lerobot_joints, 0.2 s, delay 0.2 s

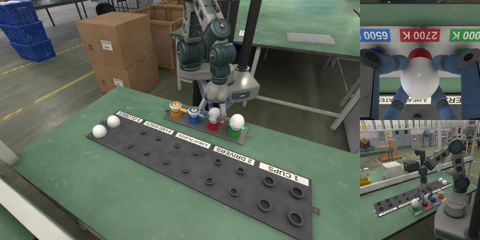R joints 93 -109 6 129 0 45 3, 332 -87 80, 0 0 -100, 97 22 0, 53, tips 0 -36 157, 36 0 156, 0 35 157, -35 0 156. Torso joints 537. Base. Camera 926 -265 575, -75 3 -66, 7 100 -3
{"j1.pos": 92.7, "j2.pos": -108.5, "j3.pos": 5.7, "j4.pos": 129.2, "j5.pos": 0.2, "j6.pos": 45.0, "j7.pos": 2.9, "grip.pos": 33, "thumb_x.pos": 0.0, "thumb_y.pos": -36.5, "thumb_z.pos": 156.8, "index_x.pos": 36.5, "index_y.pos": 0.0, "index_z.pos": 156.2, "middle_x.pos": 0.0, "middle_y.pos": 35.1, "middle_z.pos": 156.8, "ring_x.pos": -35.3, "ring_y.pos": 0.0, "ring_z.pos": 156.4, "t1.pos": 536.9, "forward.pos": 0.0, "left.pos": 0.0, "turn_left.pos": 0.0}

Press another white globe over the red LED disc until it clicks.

{"j1.pos": 92.6, "j2.pos": -108.3, "j3.pos": 5.5, "j4.pos": 129.0, "j5.pos": 0.2, "j6.pos": 45.5, "j7.pos": 2.7, "grip.pos": 25, "thumb_x.pos": 0.0, "thumb_y.pos": -36.5, "thumb_z.pos": 157.9, "index_x.pos": 37.5, "index_y.pos": 0.0, "index_z.pos": 156.2, "middle_x.pos": 0.0, "middle_y.pos": 35.1, "middle_z.pos": 155.8, "ring_x.pos": -35.3, "ring_y.pos": 0.0, "ring_z.pos": 157.4, "t1.pos": 537.6, "forward.pos": 0.0, "left.pos": 0.0, "turn_left.pos": 0.0}
